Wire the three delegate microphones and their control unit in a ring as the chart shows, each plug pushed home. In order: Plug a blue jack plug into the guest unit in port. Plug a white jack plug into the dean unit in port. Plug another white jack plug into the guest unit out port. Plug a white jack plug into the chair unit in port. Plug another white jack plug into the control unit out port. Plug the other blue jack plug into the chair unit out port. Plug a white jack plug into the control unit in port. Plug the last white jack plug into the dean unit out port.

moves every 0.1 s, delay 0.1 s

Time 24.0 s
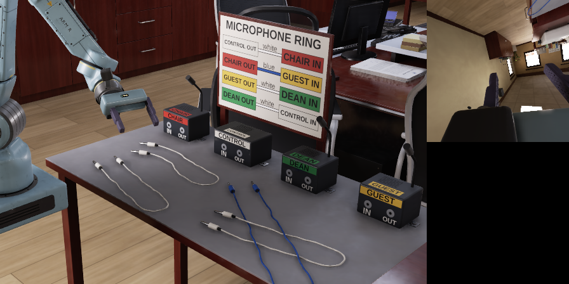C523 R451639583540552424589496545072e375552628

hold
B500497500
B500490500
B500479500
B500469500
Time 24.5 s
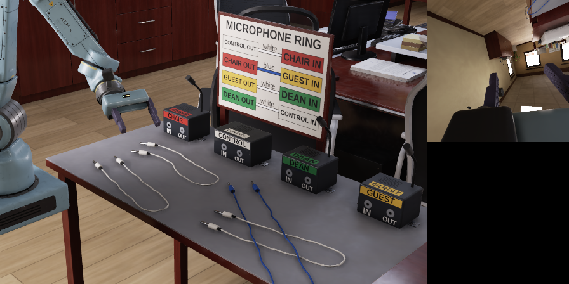C523 R453639580540552424589496545072e378552625

B500459501
B500452501
B500446500
B500441500
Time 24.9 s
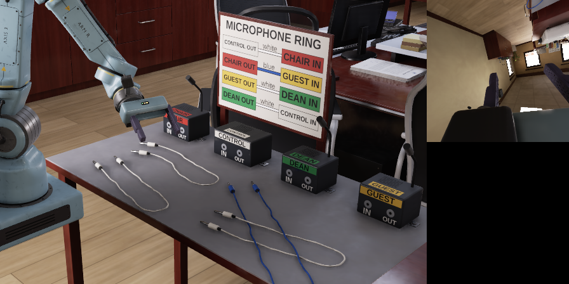C523 R468639566540552424589496545072e393552611

B500437501
B500435501
B500436501
B500439501
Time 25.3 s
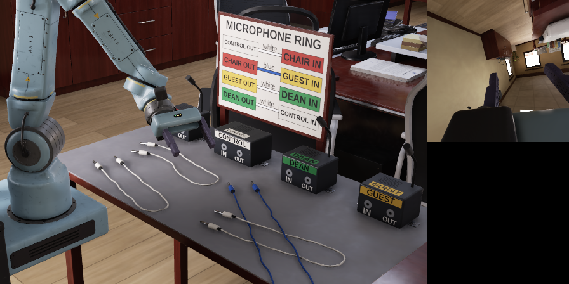C523 R491639544541552425589496545072e413552591

B499442500
B499447500
B500453501
B500461501
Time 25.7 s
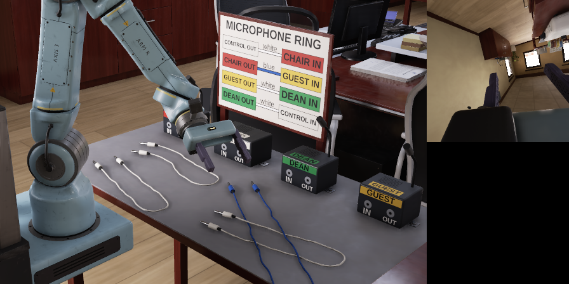C523 R505639530541552425589496545072e430552574

B500470500
B500481500
B500491500
hold
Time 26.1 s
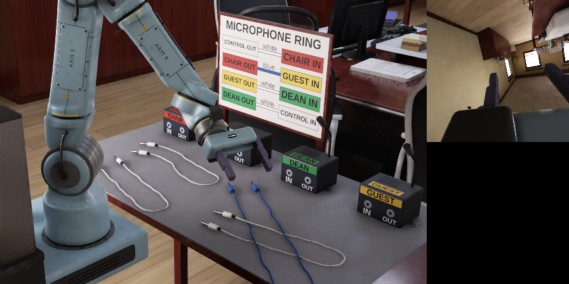C523 R512639523541552425589496545072e436552567

hold
hold
hold
R504503506502500501500
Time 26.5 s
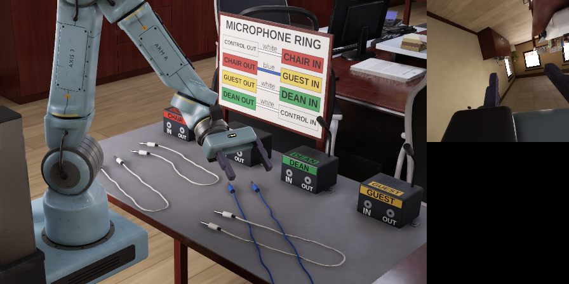C523 R512639523541552425589496545072e436552568

R509507513505501502495
R516513524510501504500
R522518533514501506491
R526522543518501508500
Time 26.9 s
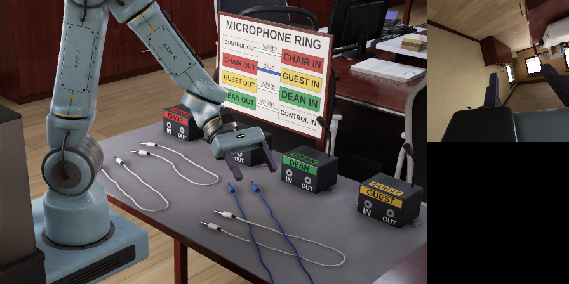C523 R518644533536564432590495543062e443553568

R528524549520502509496
R528525552521502509500
R526526553521502508495
R524525554521502508500
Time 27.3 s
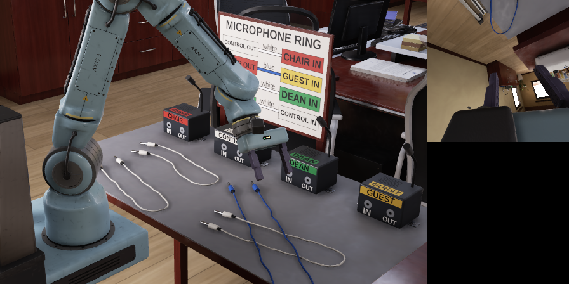C523 R530655555525585454592494539053e457557570

R521525555522502508495
R518525556522502508500e535516493
R515525557521502508495e536518491
R511524558520502508500
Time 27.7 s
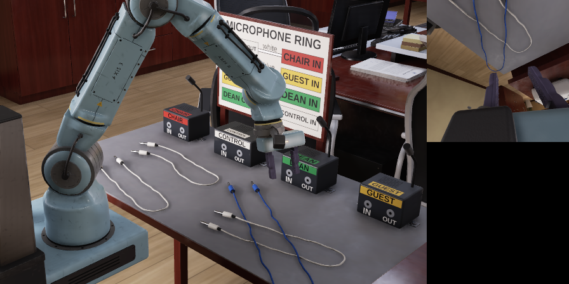C523 R539666580513598483593494535043e473564568

R506523560520502508496
R500523560520502508500
R494523560519503508496
R489521559517503507500
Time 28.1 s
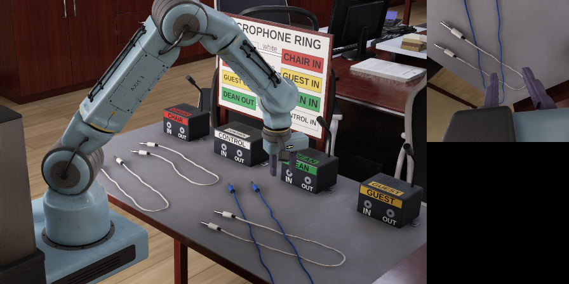C523 R538678610499599514595497530035e486573568

R486520559517503507495
R484520558517502507500
R485521555516502506500
R488526545513503505500
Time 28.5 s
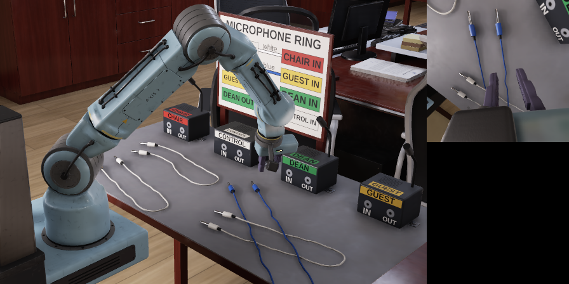C523 R533686632491593535596499527030e497583569

R491529532509502504500
R495526517505501502500
R498519505502501500497
R499510499
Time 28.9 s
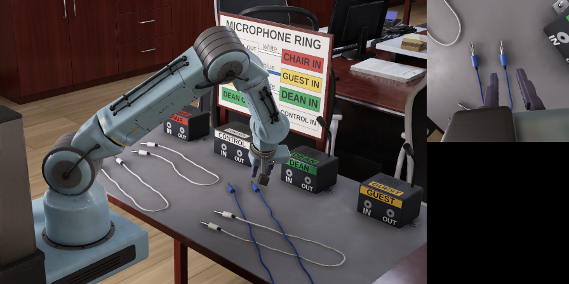C523 R530696641489589543597500525028e505593571

R499503499500500500500
hold
hold
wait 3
R500505502
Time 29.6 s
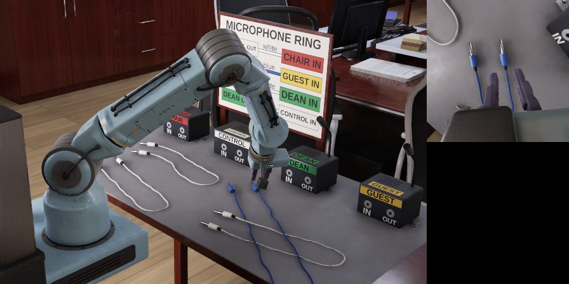C523 R530697641489589543597500525027e505593571

R500510505
R500515508
R500517509
R500517508
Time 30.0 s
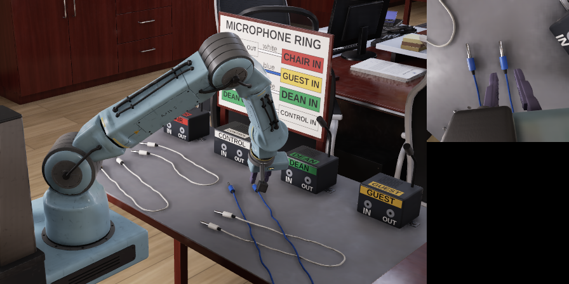C523 R530702644489589543597500525027e508597574

R501514507500500500500
R500511506
R500509505
hold
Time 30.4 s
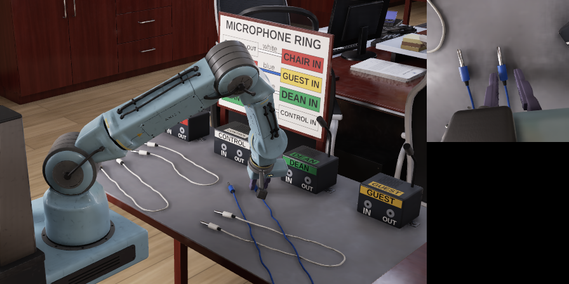C523 R530708647489589543597500525027e511601577

hold
R500500500500500500474
hold
hold
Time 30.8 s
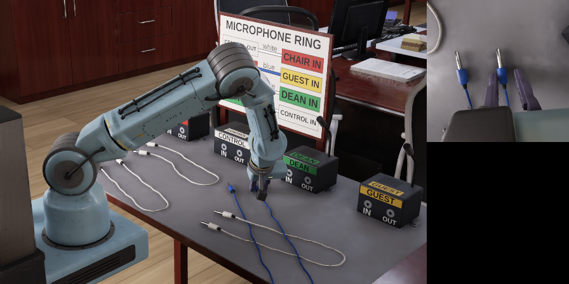C523 R530709647489589543597500525014e511602577

hold
hold
hold
hold
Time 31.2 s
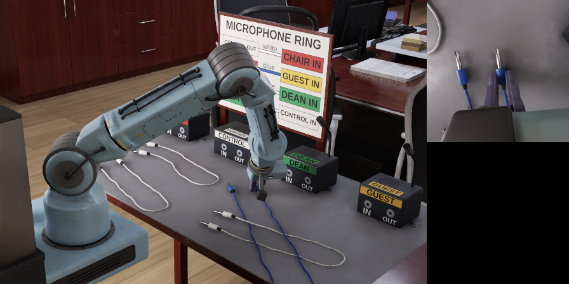C523 R530709647489589543597500525013e511602577

hold
R500492500
R501483499
R502472497500501500500
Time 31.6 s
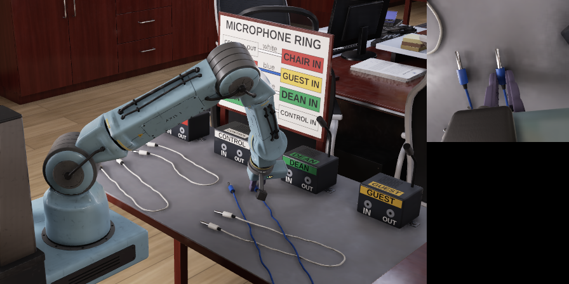C523 R530706647489589543597500525012e509599577

R507464494500504500500
R518466484500510500500
R531475473500517500500
R542488464500523501500
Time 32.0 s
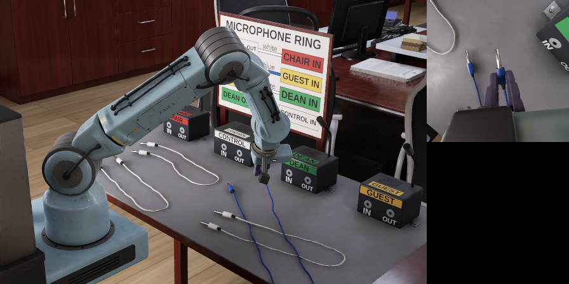C523 R538691640496589545599500510012e503590571

R546498459499525501500
R548502457499526500500
R548502457500527499500
R548502457500527500500
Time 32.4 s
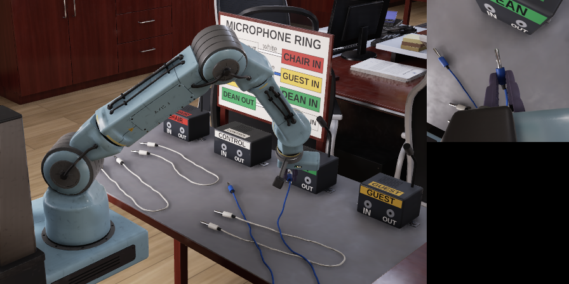C523 R556691624510590543597500476012e503591564

R549503457499527500500
R548505459499526500500
R545507464499524500500
R538514479499517500500
